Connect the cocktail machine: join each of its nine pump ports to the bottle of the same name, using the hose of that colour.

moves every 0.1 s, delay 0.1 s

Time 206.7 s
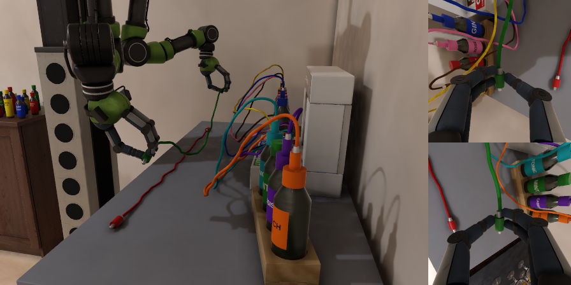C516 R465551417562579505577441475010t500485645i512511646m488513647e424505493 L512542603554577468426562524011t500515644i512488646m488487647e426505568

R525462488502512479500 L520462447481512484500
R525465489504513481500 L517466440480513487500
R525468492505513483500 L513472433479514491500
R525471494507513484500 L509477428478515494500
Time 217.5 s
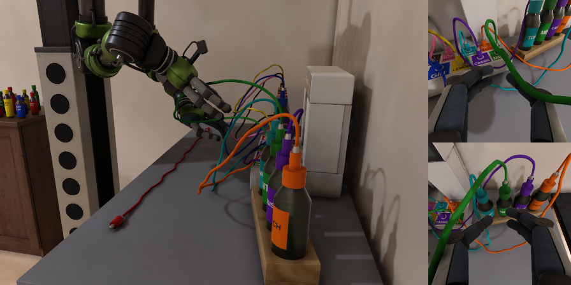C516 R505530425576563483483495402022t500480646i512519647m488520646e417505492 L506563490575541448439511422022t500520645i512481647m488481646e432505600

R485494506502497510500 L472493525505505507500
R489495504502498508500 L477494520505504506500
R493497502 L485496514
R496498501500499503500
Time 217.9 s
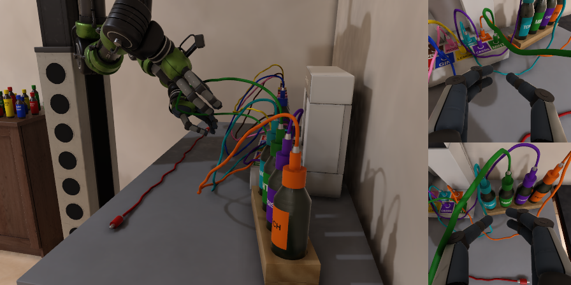C516 R500528428568572488487496401022t500480646i512519647m488520646e418505490 L496560498568550446434511426022t500520645i512481647m488481646e426502608

hold
hold
hold
R496496495496499500500 L500494511503501500500
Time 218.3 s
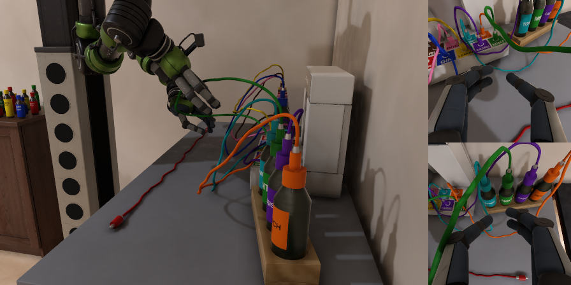C516 R499528428567573488488495401022t500480646i512519647m488520646e418505490 L495560499567552447433511426022t500520645i512481647m488481646e425501610

R493493489491499501500 L501487523506502500500
R488490482485498502500 L502479537511503500500
R485489476481498503500 L503475547514503499500
R482489472478498504500 L504471553517503499500
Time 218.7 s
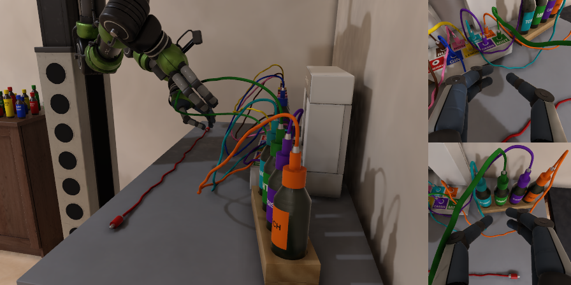C516 R497526424566573482489486402022t500480646i512519647m488520646e419505490 L495556506566555449431515429022t500520645i512481647m488481646e420499612

R480490468477499505500 L505470558519502499500
R477492466476499507500 L506469561521502500500
R475495464477499508500 L507469563522501500500
R472499464477498510500 L508470565524500500500
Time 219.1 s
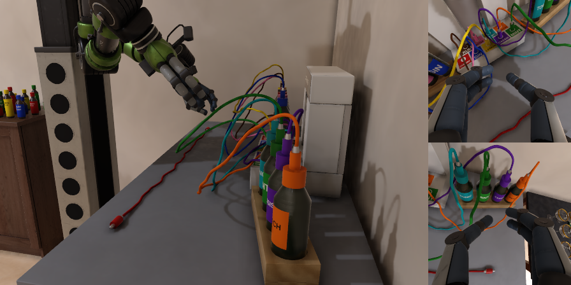C516 R492523416564570468492465407022t500480646i512519647m488520646e420505490 L496549521565562456430527434022t500520645i512481647m488481646e407495611

R470502464478498512500 L510471566525499500500
R467507467480497514500 L513475568526498501500
R466511470481495515500 L517478569527497501500
R465517474484494517500 L521483570527496502500
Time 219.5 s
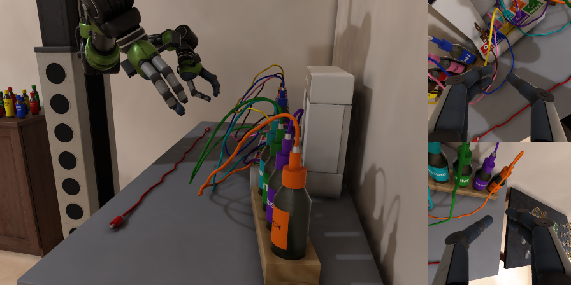C516 R482524403556568452501442419022t500480646i512519647m488520646e421505491 L499539544564572475429544445022t500520645i512481647m488481646e397492602

R465522478486492518500 L524488571527496502500
R466527482489491520500 L527493571527496503500
R467531487492489520500 L530496571526496503500
R470534492495488521500 L532500571526497505500
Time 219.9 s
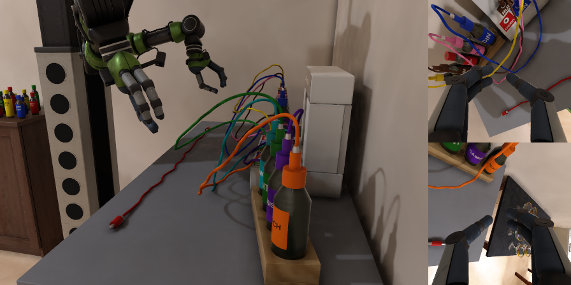C516 R471530396548570446519432429022t500480646i512519647m488520646e422505491 L506536566563577499430557456022t500520645i512481647m488481646e398496590

R472537497497487521500 L532504571525498506500
R475538502499486520500 L531509570523499507500
R477540506501485520500 L527514568521501509500
R479540509503484519500 L520519564518504510500
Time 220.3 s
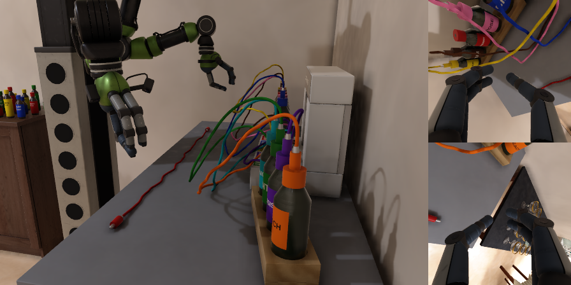C516 R464540395541576449540435435022t500480646i512519647m488520646e422505491 L514536585559579517428561468022t500520645i512481647m488481646e410501581

R481540512504484519500 L511525559515508512500
R483539514505483518500 L500531552511511514500
R484539516506483518500 L489537545508514516500
R485538518507483517500 L479543537504516518500
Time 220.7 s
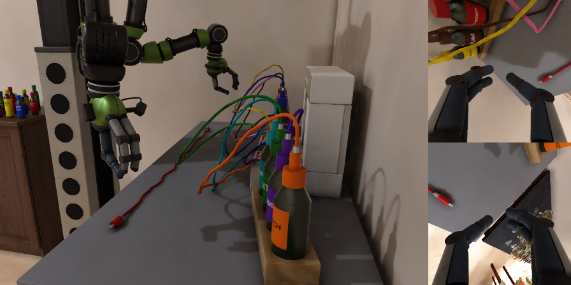C516 R457555398532586460565449443022t500480646i512519647m488520646e422505492 L518545606550582527418555485022t500520645i512481647m488481646e421505577

R486537520508483517500 L471547530501517519500
R486536521508483516500 L466550524499517520500
R486535522508482516500 L463551519498517520500
R486534523508482515500 L462551516497516520500
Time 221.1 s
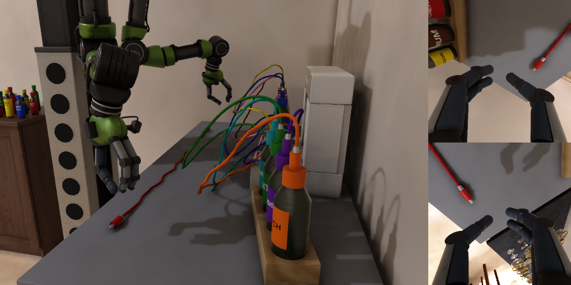C516 R453566405522593472582467453022t500480646i512519647m488520646e421505491 L510559615537590520407538501022t500520645i512481647m488481646e424505574

R486533523508482515500 L463549513496515518500
R487531522508483514500 L467544510496514516500
R488527520507485512500 L471537508496512514500
R490522516506488510500 L477529506497509511500
